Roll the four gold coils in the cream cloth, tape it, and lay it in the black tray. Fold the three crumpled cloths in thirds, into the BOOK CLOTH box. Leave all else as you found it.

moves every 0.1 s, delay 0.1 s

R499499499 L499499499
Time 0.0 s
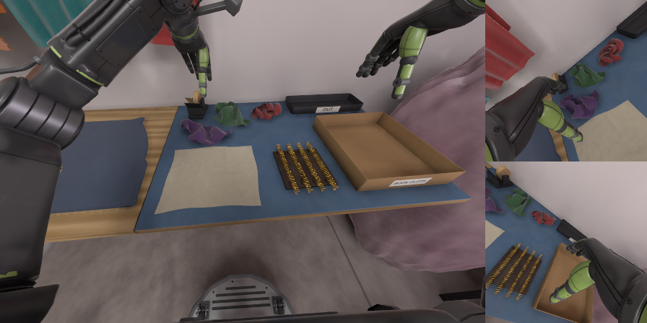C546 R580533338500600500495500600096t515488623i521606624m504606625r487607622l472604602e625528272 L479544368501600500505500400096t515512623i521394624m504394625r487393622l472396602e426533303 E497546

B497505500
B491516500
B485527500
B482531500
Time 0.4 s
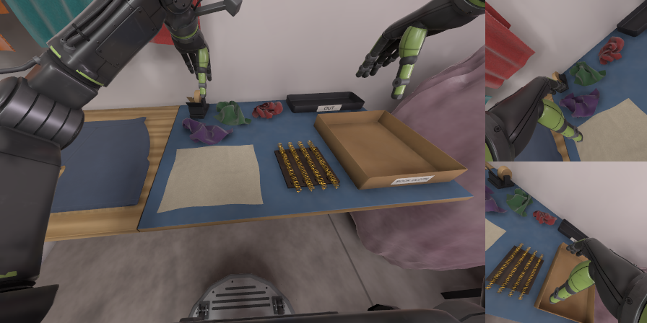C547 R579534338499600499495501600096t515488623i521606624m504606625r487607622l472604602e625528272 L478544368500600500505500400096t515512623i521394624m504394625r487393622l472396602e426533303 E497546

B485525500
B493513500
hold
hold
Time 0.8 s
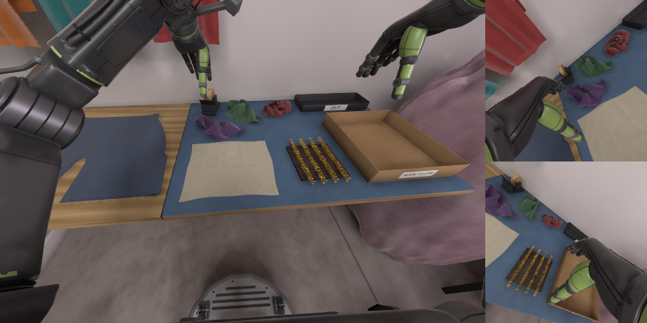C546 R580532339501600500495500600096t515488623i521606624m504606625r487607622l472604602e627528274 L479544369501600501505501400096t515512623i521394624m504394625r487393622l472396602e428533305 E497546

hold
hold
hold
hold
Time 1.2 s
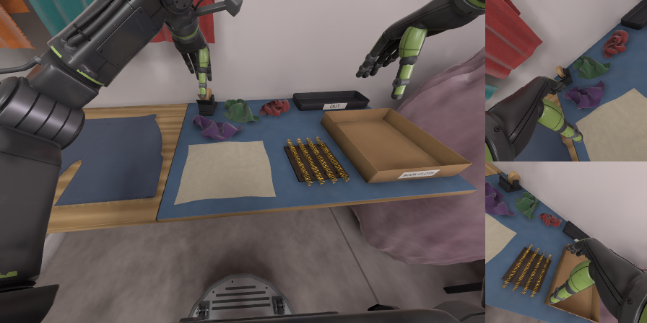C546 R580533338500600500495500600096t515488623i521606624m504606625r487607622l472604602e625528272 L479544368500600500505500400096t515512623i521394624m504394625r487393622l472396602e426533303 E497546

hold
hold
hold
hold
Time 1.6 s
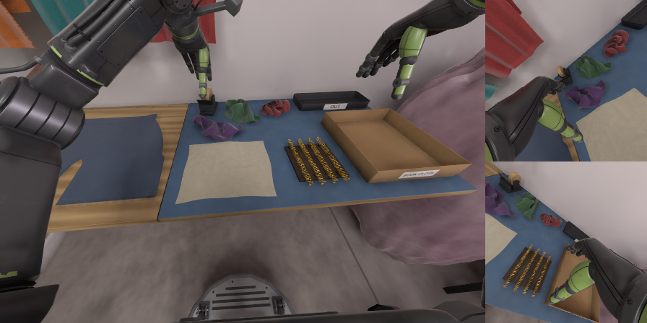C546 R580533339500600500495500600096t515488623i521606624m504606625r487607622l472604602e625528272 L479544368500600500505500400096t515512623i521394624m504394625r487393622l472396602e426533303 E497546

hold
Re501498499 Le499499500
R499499499e503496498 L499500499e498498501
Re504495498 Le497496501
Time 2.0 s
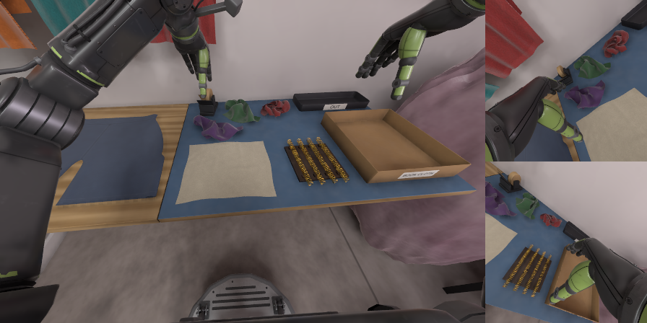C546 R580534339500600500495500600096t515488623i521606624m504606625r487607622l472604602e625529272 L479545368500600500505500400096t515512623i521394624m504394625r487393622l472396602e426533303 E497546

R499500499e504495497 Le496495501
Re504493496 Le496495500
Re505492496 Le495494500
Re505491496 Le495493501
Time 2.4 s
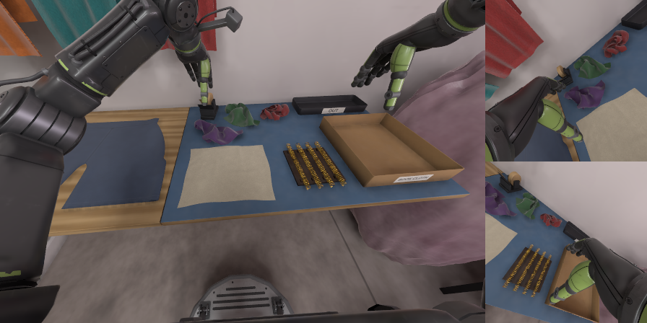C546 R580539338500600500495500600096t515488623i521606624m504606625r487607622l472604602e627532271 L479551368500600500505500400096t515512623i521394624m504394625r487393622l472396602e424537303 E497546

Re505489495 Le495492501
Re505489495 Le495492500
Re505489495 L499500498e495492500
Re505488495 Le495492500
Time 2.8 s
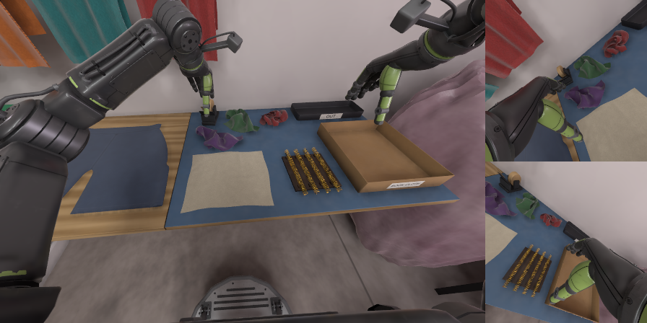C546 R580548338500600500495500600096t515488623i521606624m504606625r487607622l472604602e629536269 L479559368500600500505500400096t515512623i521394624m504394625r487393622l472396602e422542303 E497546

Re505487494 Le496491500
Re504487494 L499499499e496490500
R500499499e504489495 Le497491499
Re503489496 Le497492500
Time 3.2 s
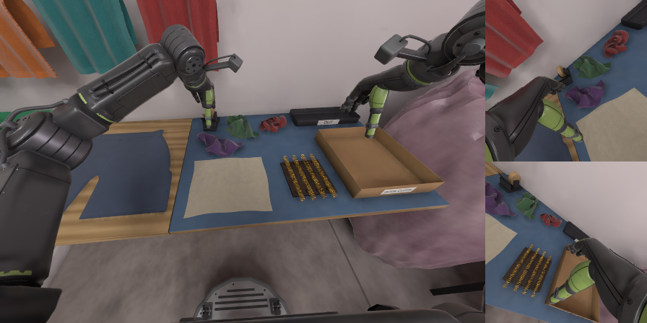C546 R580557338500600500495500600096t515488623i521606624m504606625r487607622l472604602e631539266 L479569368500600500505500400096t515512623i521394624m504394625r487393622l472396602e420547303 E497546

Re503488496 Le497491499
Re503489496 Le498492499
Re502491497 L499498498e498494500
Re501493498 Le499495500
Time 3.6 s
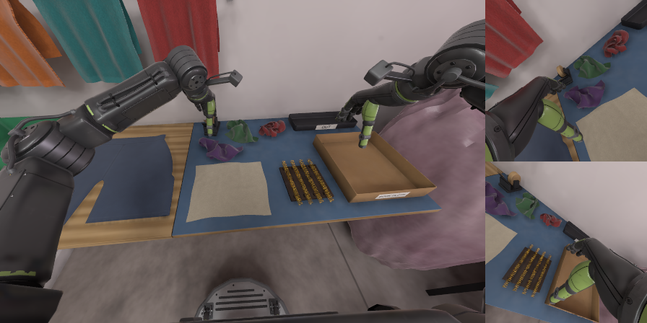C546 R580565338500600500495500600096t515488623i521606624m504606625r487607622l472604602e632542264 L479576368500600500505500400096t515512623i521394624m504394625r487393622l472396602e419551303 E497546

Re501495499 Le499496500
R499497499
hold
hold
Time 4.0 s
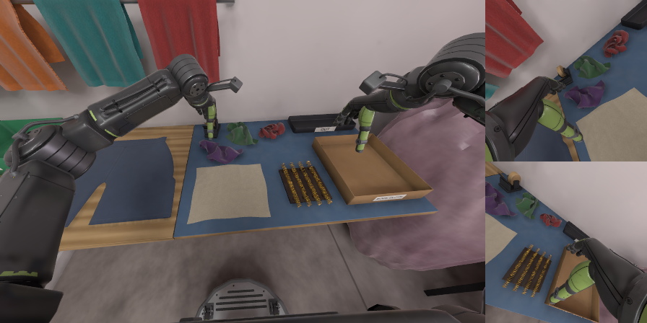C546 R580568338500600500495500600096t515488623i521606624m504606625r487607622l472604602e633543264 L479579368500600500505500400096t515512623i521394624m504394625r487393622l472396602e418552302 E497546

hold
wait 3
R498499498
R496500498499500502500
R494501497498499504500
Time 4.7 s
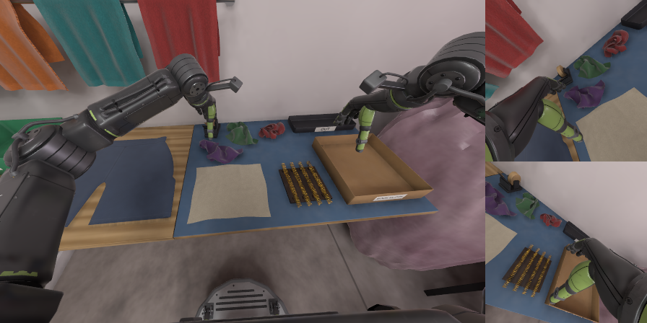C546 R580568338500600500495500600096t515488623i521606624m504606625r487607622l472604602e633543264 L479579368500600500505500400096t515512623i521394624m504394625r487393622l472396602e418552302 E497546

R491502496497499505500
R488503495496499507500
R484504494495498509500
R482504493494498511500
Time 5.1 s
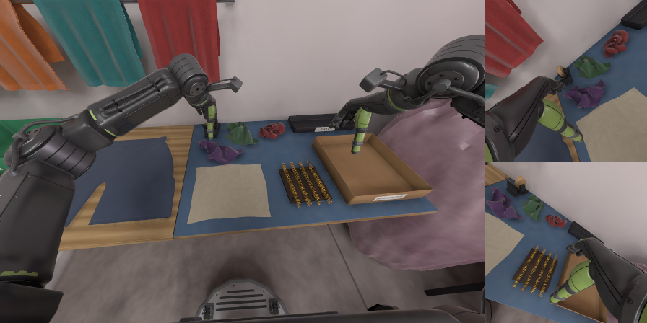C546 R576569337492600495494504600096t515488623i521606624m504606625r487607622l472604602e633543264 L479579368500600500505500400096t515512623i521394624m504394625r487393622l472396602e418552302 E497546

R480504492493499513500e500499500
R477503491492500516500
R475501490491500518500
R474499489489500519500
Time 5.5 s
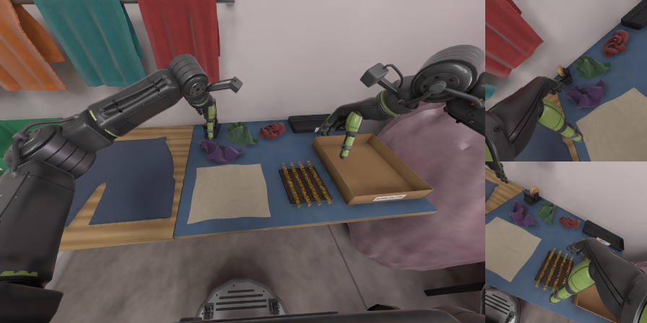C546 R567571334473595485490513599096t515488623i521606624m504606625r487607622l472604602e633544264 L479579368500600500505500400096t515512623i521394624m504394625r487393622l472396602e418552302 E497546

R472497489488501521500
R472494490487502522500e500502501
R472490491486503524500e499501502
R473485493485505526500e499503502
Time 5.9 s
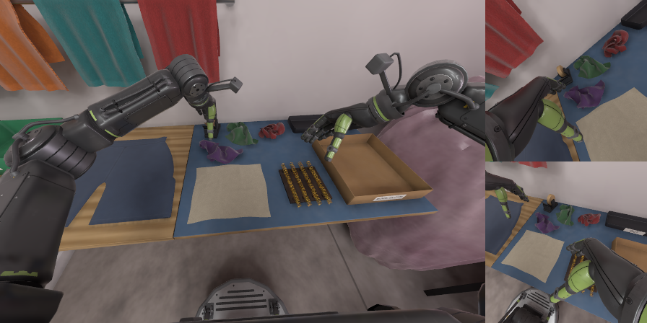C546 R554570329446579470485526595096t515488623i521606624m504606625r487607622l472604602e633545265 L479579368500600500505500400096t515512623i521394624m504394625r487393622l472396602e418552302 E497546

R474482496483506527500e499504503 L499499499
R478479500482507528500e499505503
R481475503480509529500e500505501
R486473508478511529500e500505501
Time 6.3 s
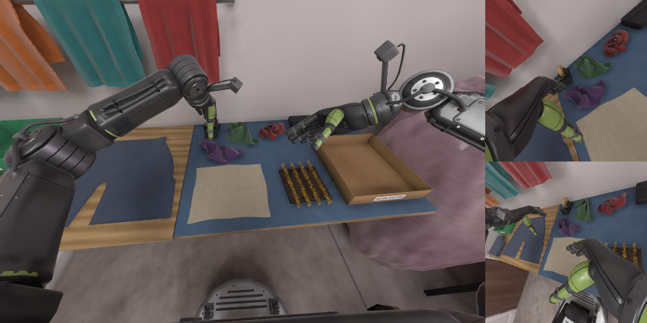C546 R542561328418542461479542588096t515488623i521606624m504606625r487607622l472604602e632547266 L479579368500600500505500400096t515512623i521394624m504394625r487393622l472396602e418552302 E497546

R491472514477513529500e499503502
R497473521476514530500e500504501
R504475527474515530500e499507503
R510479532472516530500e499506502
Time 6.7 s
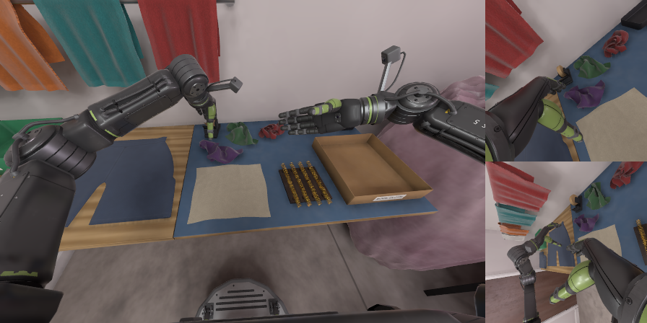C546 R538548335404489473472559575096t515488623i521606624m504606625r487607622l472604602e632549266 L479579368500600500505500400096t515512623i521394624m504394625r487393622l472396602e418552302 E497546

R517485537470518530500e500504500
R523492541469519529500e500505501
R528501542467519529500e498506502
R530508540465518529500e499506502
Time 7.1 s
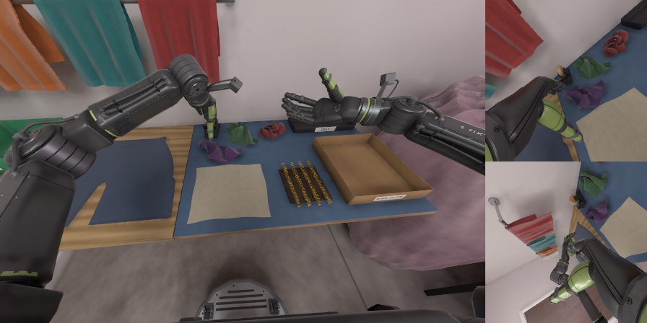C546 R546540352418444512459573555096t515488623i521606624m504606625r487607622l472604602e632551266 L479579368500600500505500400096t515512623i521394624m504394625r487393622l472396602e418552302 E497546

R530515537462517531500e499507502
R527519531460514533500e499506502
R522524524458511536500e499506502
R516529518457510538500e499505503
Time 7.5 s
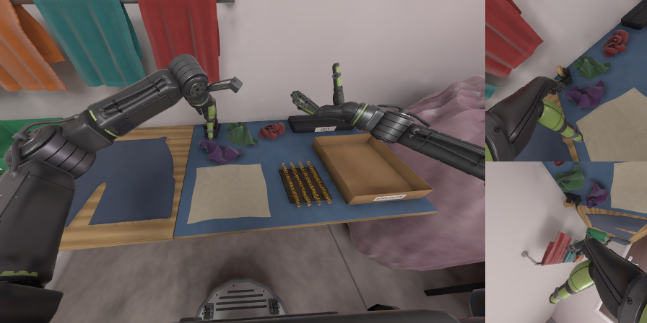C546 R561546371456436563434571527096t515488623i521606624m504606625r487607622l472604602e632553267 L479579368500600500505500400096t515512623i521394624m504394625r487393622l472396602e418552302 E497546

R509533511457508538500e499505502
R504536505456507538500
R500538499456507538500
R496540495456507536500
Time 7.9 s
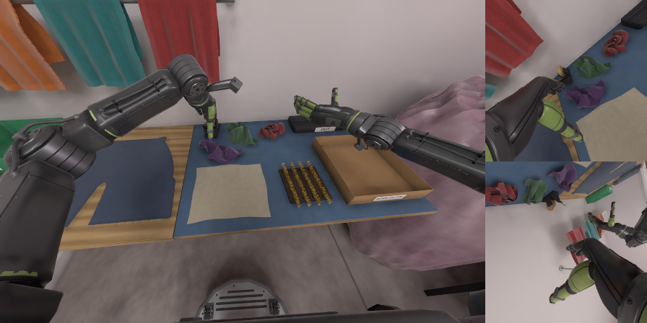C546 R568562378494477597405531502096t515488623i521606624m504606625r487607622l472604602e632555267 L479579368500600500505500400096t515512623i521394624m504394625r487393622l472396602e418552302 E497546

R494541492456508533500e497506505
R495539492456509526500e497507506
R496534491460508516500e494505511
R498523492468506507500e493502513
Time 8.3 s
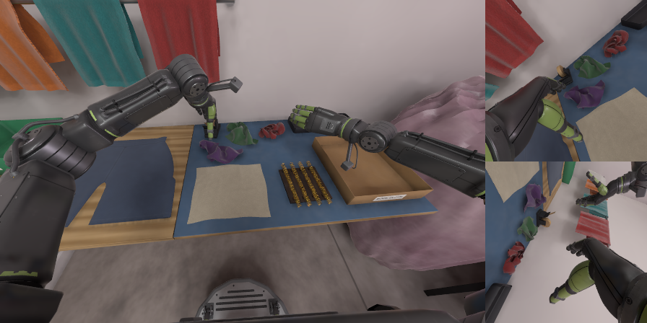C546 R567583376503542591402485510096t515488623i521606624m504606625r487607622l472604602e631558269 L479579368500600500505500400096t515512623i521394624m504394625r487393622l472396602e418552302 E497546

R500517491473503501500e494502511
R500513489476501499500e493503512
R500509487478500499500e494502510
R498506485479499499500e493502511
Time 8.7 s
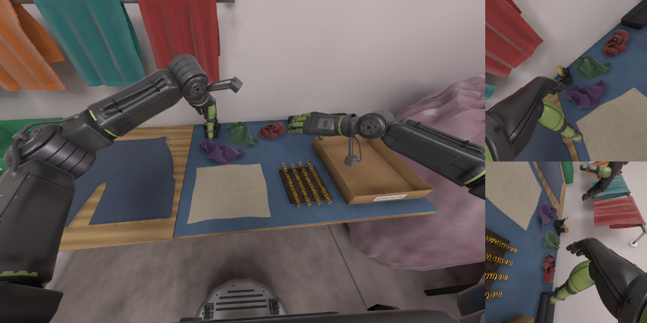C546 R567593371504576565404486522096t515488623i521606624m504606625r487607622l472604602e628559274 L479579368500600500505500400096t515512623i521394624m504394625r487393622l472396602e418552302 E497546

R498503483480499499500e493501511
R497501481481498500500e494501509
R497500481483497500500e494501509
R497498482484497500500e493502510
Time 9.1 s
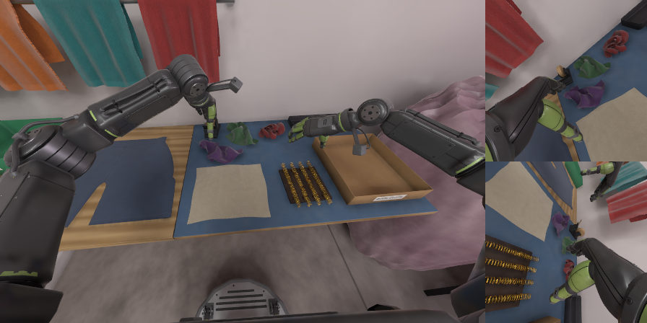C546 R566596363503592539403493524096t515488623i521606624m504606625r487607622l472604602e626560278 L479579368500600500505500400096t515512623i521394624m504394625r487393622l472396602e418552302 E497546

R497496482485497500500e494502508
R497495482487496500500e494502508
R498495484488496500500e495503506
R499495486490497500500
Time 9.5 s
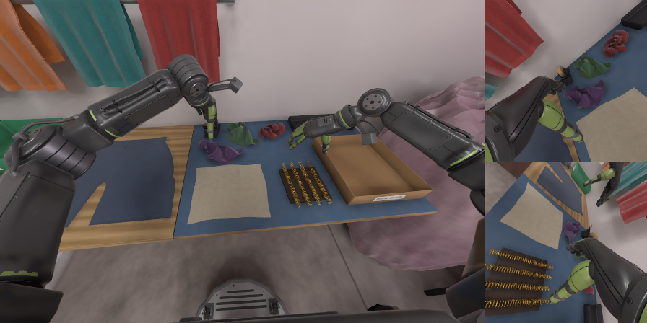C546 R565596355501598518402498519096t515488623i521606624m504606625r487607622l472604602e624560281 L479579368500600500505500400096t515512623i521394624m504394625r487393622l472396602e418552302 E497546

R499495487491497500500
R499495489493497500500
R498495491494497500500
R499496493496498500500
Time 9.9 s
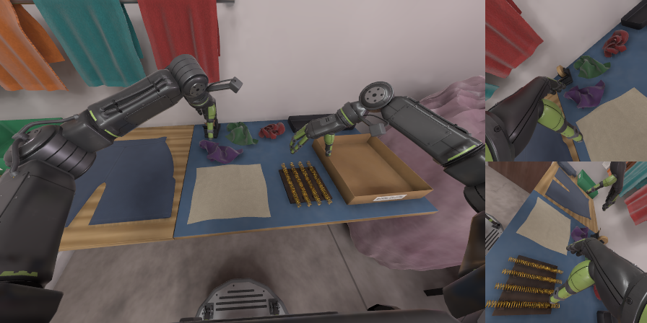C546 R565594349500600505401499515096t515488623i521606624m504606625r487607622l472604602e622560283 L479579368500600500505500400096t515512623i521394624m504394625r487393622l472396602e418552302 E497546

R499497495497499500500
hold
R499498498
hold
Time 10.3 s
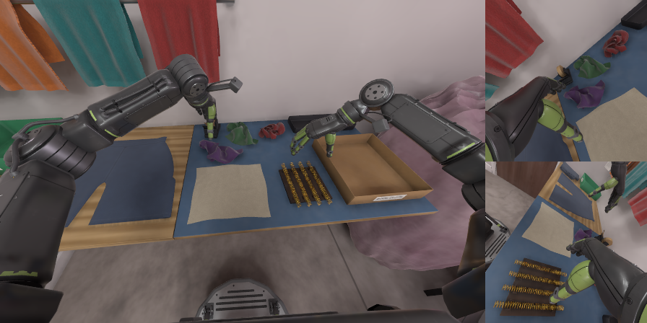C546 R565593347500600500401500513096t515488623i521606624m504606625r487607622l472604602e622560283 L479579368500600500505500400096t515512623i521394624m504394625r487393622l472396602e418552302 E497546

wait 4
R498498498
hold
hold
hold
R499500499t500509501i500491501m500491500r500491500l500493504 L497499498t500491501i500509501m500509500r500510500l500507504
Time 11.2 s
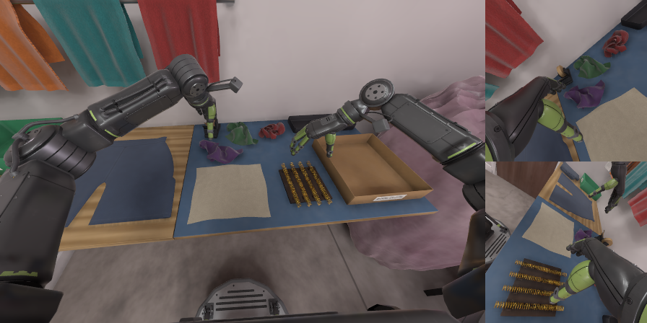C546 R565593347500600500401500513096t515488623i521606624m504606625r487607622l472604602e622560283 L479579368500600500505500400096t515512623i521394624m504394625r487393622l472396602e418552302 E497546

R498501499t500512501i500488501m500488500r500488500l500491505 L495500496t500489501i500512501m500512500r500512500l500509505
R497504499500499500500t500513501i500487501m500488500r500488500l501491504 L492501493500501500500t500487501i500513501m500512500r500512500l501509504
R497507499500498500500t500512500i500489500m500488500r500488500l501490504 L489502491500502500500t500488500i500511500m500512500r500512500l501510504
R497510500500497500500t500512500i500489500m500488500r500488500l500492503 L485504489t500488500i500511500m500512500r500512500l500508503
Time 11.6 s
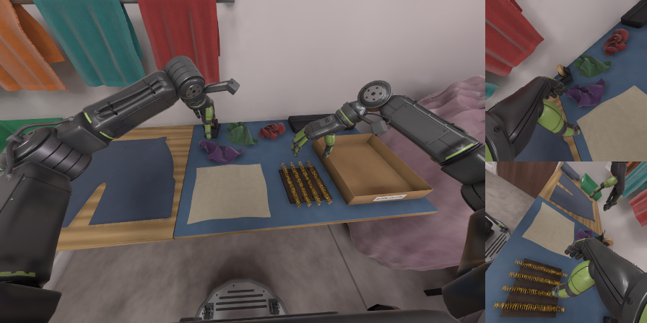C546 R564595347500600500401500512077t515501624i521592626m504594625r488594622l472594607e622560283 L477580366500600500504500400077t515499624i521408626m504406625r488406622l472406607e416553301 E497546

R496513500500497500500t500512500i500490500m500488500r500488500l500484502 L482505487500502500500t500489500i500510500m500511500r500511500l500509502
R495514500500497500500t500512500i500489500m500488500r500488500l500488500 L480505485500502500500t500491500i500503500m500502500r500505500
R495514499500497500500t500511500i500488500m500488500r500488500l500491499 L480505485500502500500t500497500i500503500m500503500r500503500l500502499
R495514499500497500500t500509500i500488500m500488500r500489500l500492499 L480505485500503500500t500492499i500505499m500503499l500502499
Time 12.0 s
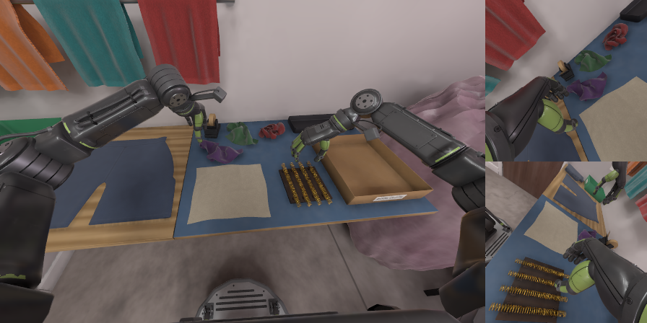C546 R563600348500600500400500507047t515516625i521578626m504578625r488578622l473578609e621563284 L469582361500600501502501400054t515486624i521418626m504417625r488418622l473416610e408555297 E497546

R496514500501497500500t500508500i500494500m500495500r500495500l500495500 L480505485t501482497i500512499m500508499
R496514500501497500500t500503500i500496500m500496500r500496500l500495500 L480505485499502499500t500502500i500499500m500501500l500501500
R496514500500497500500t500500499m500499500l500498500 L480506484499503500500i500496501
R496514500500497500500t500503499i500496499m500497499 L480505485500503500500i500494500
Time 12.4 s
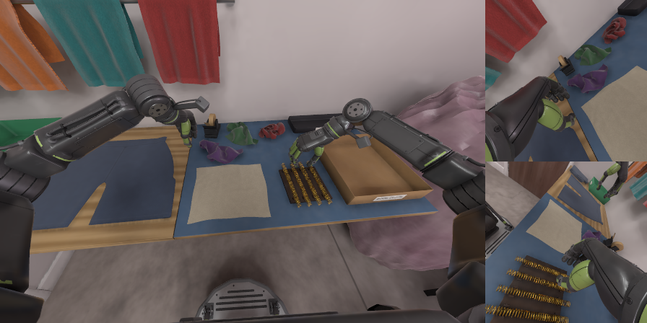C546 R561607348500600500400500503030t515524625i521569626m504570625r488570622l472571609e619566285 L461585355501600500498500400042t516479624i521423625m504421625r488419622l473417609e399558290 E497546

R496515499500497500500t500499500i500500499m500499500 L480505485500502500500
R496514499500497500500t500504500i500498500m500499500 L481505485500502500500t500501500
R496514500500497500500t500507499i500497500m500499500 L481505485500502500500
R496515500501497500500t501510498i500495499m500498499 L480505484499502500500
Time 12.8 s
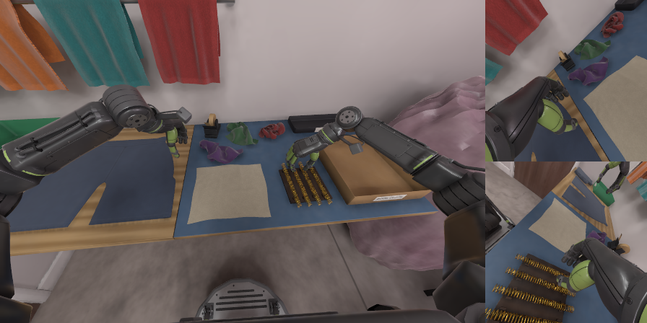C546 R560614348500600500400500498027t515525624i521567625m504568625r488569622l472571609e618569287 L453587349500600501494501400052t515487624i521420625m504420625r488419622l473417609e391559282 E497546

R496515500501497500500t500498501i500502500m500501500 L480505485499502500500
R496514500500497500500 L481505485500503500500
R496514500500497500500 L480505485e484497476
R496513499500497500500 L481505485500502500500
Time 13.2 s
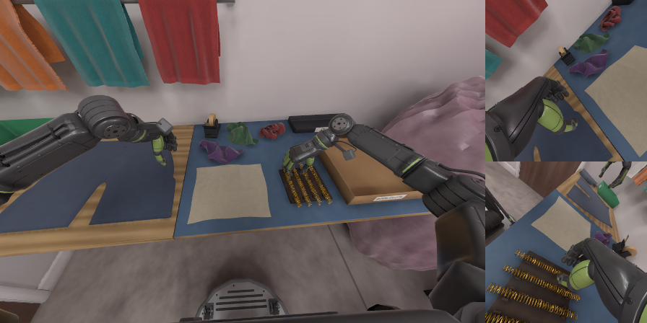C546 R558621349500600500400500494026t515526624i521567625m504568625r488569622l472571609e616572288 L444590343500600500491500400052t515487624i521420625m504420625r488419622l473417609e384560273 E497546

R496513499500497500500i500501500 L482505486500502500500
R497511500500498500500 L485504488500502500500
R498509500500498500500 L488503490
R499505499 L493501494500501500500
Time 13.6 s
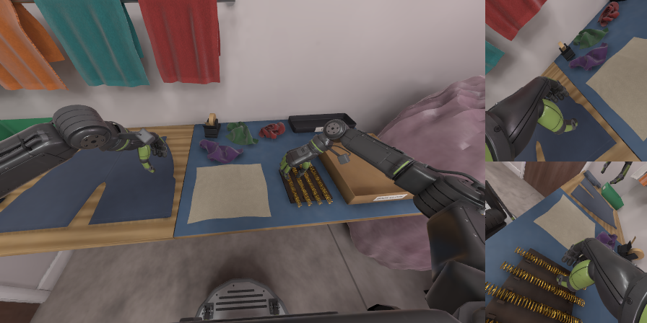C546 R557626349500600500401500490028t515525625i521568625m504569625r488569622l472571609e614574289 L437592337500600500488500401052t515487624i521420625m504420625r488419622l473417609e379559263 E497546

R499503499 L495500496
hold
hold
R501499499
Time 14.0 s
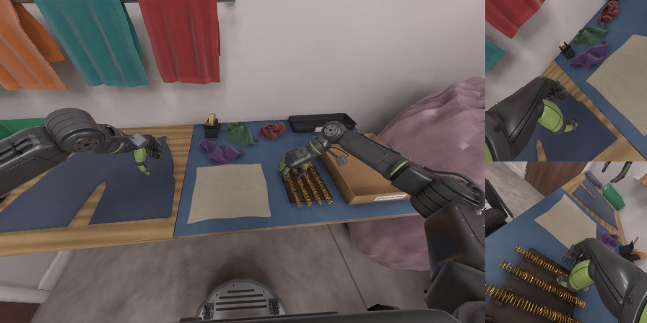C546 R556627349500600500401500489028t515525625i521568625m504569625r488569622l472571609e613575290 L435592336500600500488500401052t515487624i521420625m504420625r488419622l473417609e377559260 E497546

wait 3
R501499499 L500498498
hold
R501499499
hold
L501499499
hold
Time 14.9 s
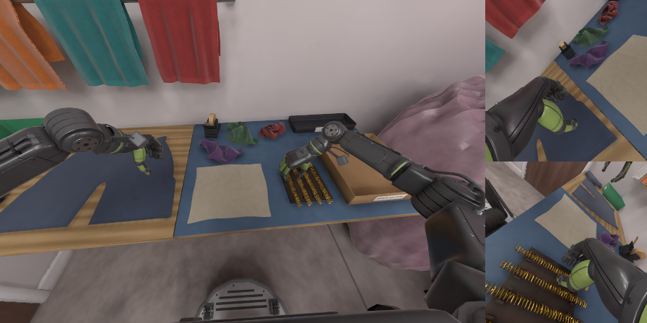C546 R557627349500600500401500489028t515525625i521568625m504569625r488569622l472571609e613575289 L435592336500600500488500401052t515487624i521420625m504420625r488419622l473417609e377558260 E497546

R500500499
R499502498
R499503497
R499504497
R499504497
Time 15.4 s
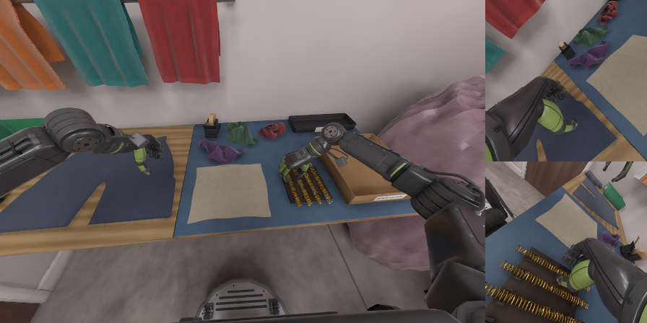C546 R556629349500600500401500489028t515525625i521568625m504569625r488569622l472571609e613576289 L435592336500600500488500401052t515487624i521420625m504420625r488419622l473417609e377558260 E497546

R499504497501500500500
R499504498
R500504498
R500505498e498500502
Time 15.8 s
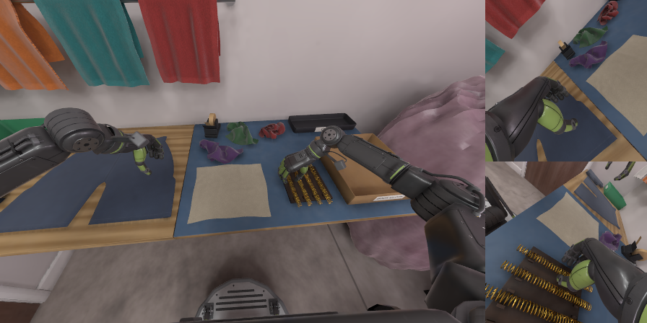C546 R556631348500600501401500489028t515525625i521568625m504569625r488569622l472571609e613576289 L435592336500600500488500401052t515487624i521420625m504420625r488419622l473417609e377558260 E497546

R500505499e498499502
R499504500
R500505499
R501505499
